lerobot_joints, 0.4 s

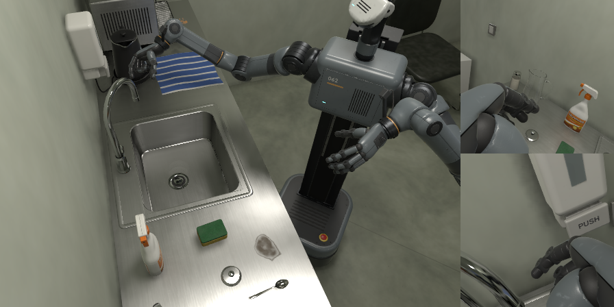R joints -12 50 75 79 -114 79 -144, 355 -739 1183, 76 34 -56, 31 -94 -14, 42, tips 17 6 124, 27 86 125, 6 44 75, -13 40 67. L joints 39 57 -3 131 -109 75 -93, 453 37 1286, 12 -80 -59, -99 -13 -2, 96, tips 17 13 122, 29 -106 124, 6 -107 125, -18 -107 121. Torso joints 714. Camera 1204 79 2092, -56 -29 -77, -46 89 1
{"right_j1.pos": -11.6, "right_j2.pos": 50.0, "right_j3.pos": 74.9, "right_j4.pos": 78.9, "right_j5.pos": -113.7, "right_j6.pos": 78.9, "right_j7.pos": -143.8, "right_grip.pos": 44, "right_thumb_x.pos": 16.9, "right_thumb_y.pos": 6.5, "right_thumb_z.pos": 123.7, "right_index_x.pos": 27.1, "right_index_y.pos": 85.9, "right_index_z.pos": 125.1, "right_middle_x.pos": 5.6, "right_middle_y.pos": 44.0, "right_middle_z.pos": 75.2, "right_ring_x.pos": -13.1, "right_ring_y.pos": 40.4, "right_ring_z.pos": 66.6, "left_j1.pos": 39.5, "left_j2.pos": 57.2, "left_j3.pos": -2.5, "left_j4.pos": 130.9, "left_j5.pos": -109.1, "left_j6.pos": 75.0, "left_j7.pos": -93.0, "left_grip.pos": 100, "left_thumb_x.pos": 16.8, "left_thumb_y.pos": 12.6, "left_thumb_z.pos": 122.0, "left_index_x.pos": 29.1, "left_index_y.pos": -105.9, "left_index_z.pos": 123.5, "left_middle_x.pos": 5.6, "left_middle_y.pos": -106.9, "left_middle_z.pos": 124.6, "left_ring_x.pos": -18.0, "left_ring_y.pos": -107.0, "left_ring_z.pos": 121.0, "t1.pos": 714.1}

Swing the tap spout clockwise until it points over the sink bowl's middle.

{"right_j1.pos": -8.5, "right_j2.pos": 54.1, "right_j3.pos": 73.2, "right_j4.pos": 71.1, "right_j5.pos": -115.2, "right_j6.pos": 78.6, "right_j7.pos": -145.2, "right_grip.pos": 44, "right_thumb_x.pos": 17.1, "right_thumb_y.pos": 6.4, "right_thumb_z.pos": 123.7, "right_index_x.pos": 26.8, "right_index_y.pos": 86.4, "right_index_z.pos": 125.0, "right_middle_x.pos": 5.6, "right_middle_y.pos": 44.0, "right_middle_z.pos": 75.1, "right_ring_x.pos": -13.0, "right_ring_y.pos": 40.7, "right_ring_z.pos": 66.9, "left_j1.pos": 39.6, "left_j2.pos": 57.2, "left_j3.pos": -2.5, "left_j4.pos": 130.9, "left_j5.pos": -108.9, "left_j6.pos": 75.1, "left_j7.pos": -93.0, "left_grip.pos": 100, "left_thumb_x.pos": 16.8, "left_thumb_y.pos": 12.6, "left_thumb_z.pos": 122.0, "left_index_x.pos": 29.1, "left_index_y.pos": -105.9, "left_index_z.pos": 123.5, "left_middle_x.pos": 5.6, "left_middle_y.pos": -106.9, "left_middle_z.pos": 124.6, "left_ring_x.pos": -18.0, "left_ring_y.pos": -107.0, "left_ring_z.pos": 121.0, "t1.pos": 713.4}
